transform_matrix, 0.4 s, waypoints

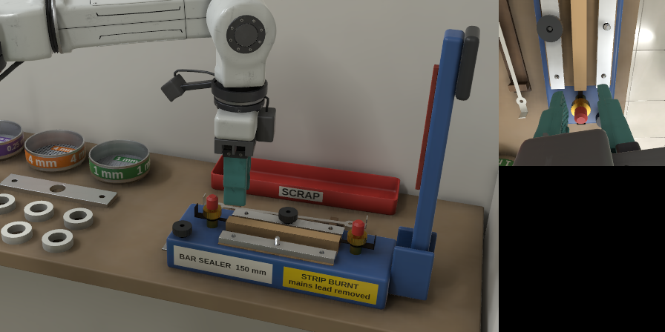R 765 -326 118, -1 0 -100, -100 1 1, 33. Camera -92 -416 618, 88 8 -48, 10 -99 3
matrix: -0.012 -1.000 -0.006 0.765 -1.000 0.012 0.003 -0.326 -0.003 0.006 -1.000 0.118; gripper: 0.033

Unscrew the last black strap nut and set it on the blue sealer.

matrix: -0.754 -0.656 -0.002 0.778 -0.656 0.754 0.001 -0.372 0.001 0.002 -1.000 0.115
